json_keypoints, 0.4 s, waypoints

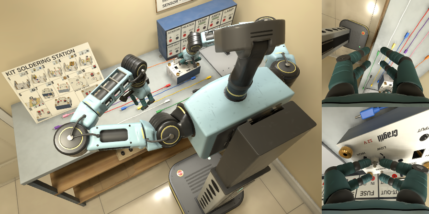R 542 -134 73, 35 -9 -93, 24 97 -1, 14, tips 19 -15 109, 19 15 109, -19 15 109, -19 -15 109. L 295 240 221, 0 0 -100, 94 34 0, 21, tips 18 18 131, 19 -19 131, -19 -19 131, -19 19 131. Base. Camera -211 353 963, 51 -20 -84, -43 -90 -5
{"right": {"points": [499.2, -122.6, 185.1, 537.5, -150.2, 73.5, 545.5, -117.2, 73.2], "thumb": [18.6, -15.0, 109.1], "index": [18.6, 15.1, 108.6], "middle": [-18.6, 15.1, 108.8], "ring": [-18.6, -14.7, 109.0]}, "left": {"points": [295.4, 239.9, 340.8, 314.5, 246.8, 220.8, 275.6, 232.7, 220.9], "thumb": [18.5, 18.4, 131.4], "index": [18.6, -19.2, 130.9], "middle": [-18.6, -18.8, 131.1], "ring": [-18.6, 18.5, 131.2]}, "base": [0.0, 0.0, 0.000]}

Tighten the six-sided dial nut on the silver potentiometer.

{"right": {"points": [501.5, -137.1, 186.0, 549.1, -129.3, 74.9, 527.7, -103.8, 72.5], "index": [18.6, 15.8, 108.5], "middle": [-18.6, 15.2, 108.8], "ring": [-18.6, -14.5, 108.7]}, "left": {"points": [296.0, 239.5, 341.0, 315.0, 246.5, 220.9, 276.2, 232.4, 221.0], "index": [18.6, -18.7, 130.9], "middle": [-18.6, -18.1, 131.4], "ring": [-18.6, 18.8, 131.3]}, "base": [0.0, 0.1, 0.000]}
